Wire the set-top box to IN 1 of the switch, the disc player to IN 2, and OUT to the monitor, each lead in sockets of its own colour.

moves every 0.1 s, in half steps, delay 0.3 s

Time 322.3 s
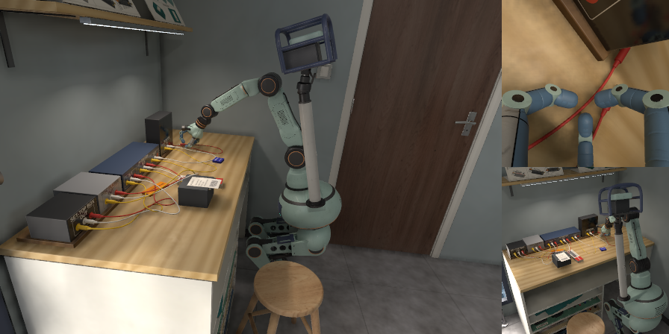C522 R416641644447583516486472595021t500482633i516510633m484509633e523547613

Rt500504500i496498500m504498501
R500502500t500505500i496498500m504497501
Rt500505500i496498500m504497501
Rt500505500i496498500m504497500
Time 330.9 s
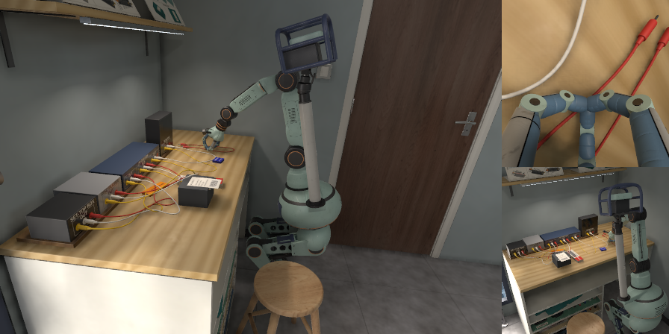C522 R448643641455588515486476596000t500496634i505505635m494506635e544539608

Rm512490491
R500498500t500509493i490493491m511491491
R500490500t500501496i497497494m503496494
R500482500t500489498i508504497m492503497
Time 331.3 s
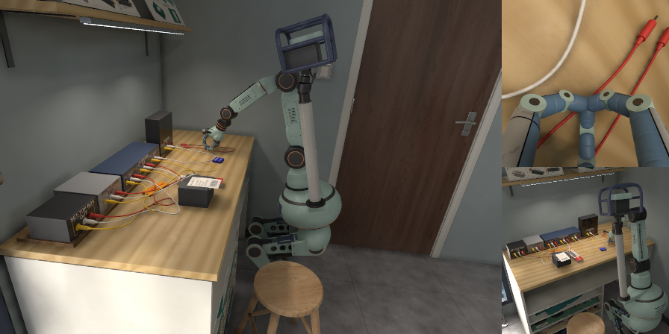C522 R448643641455588515486477596000t500495635i506505635m494506635e544539608

R500478500t500482498i514507498m485506498
R498476500t500483500i513507500m486507500
R496476502t500490500
R488480501500500502500t500497500
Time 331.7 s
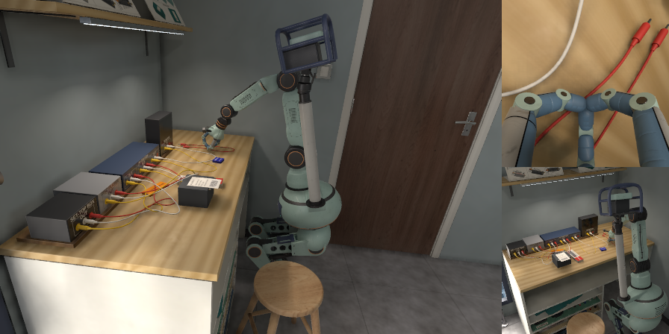C522 R448640641455588515486476596012t500486633i512507632m488507632e545538607

R472490501502498504500i502501500
R453496504501498506500
R435498508501498506500
R425500509503496508500
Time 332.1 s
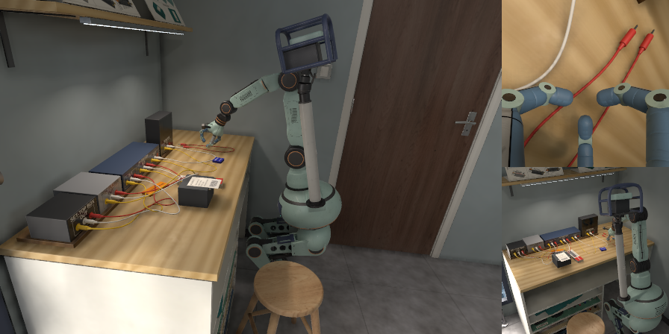C522 R443635641453587515485476596031t500476633i520512633m479512632e545538607

R429502508503496508500
R439500507501498506500
R451498504501498506500
R468498503
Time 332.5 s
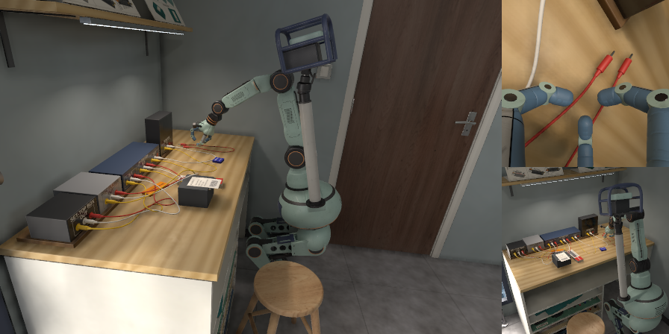C522 R428635643449584515485473595032t500476633i521512633m479512632e535542611

R486500501
hold
R500500500
hold
